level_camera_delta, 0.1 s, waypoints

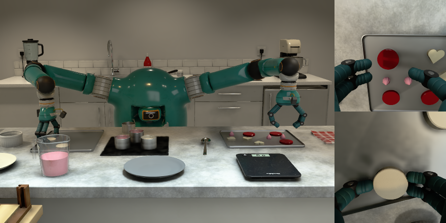R -487 443 1540, 0 100 -1, -24 0 -97, 47, tips 0 -33 131, 12 31 131, -12 31 131. L 462 375 1478, 0 100 -1, -100 0 4, 54, tips 0 36 133, 12 -35 134, -12 -35 134. Base. Camera 448, 0 21 98, 100 1 0

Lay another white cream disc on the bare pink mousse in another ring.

R500500500501501500498t500501500i500500500m500499499 L500500500500500500499t500500500i500500500m500500500 B499500500
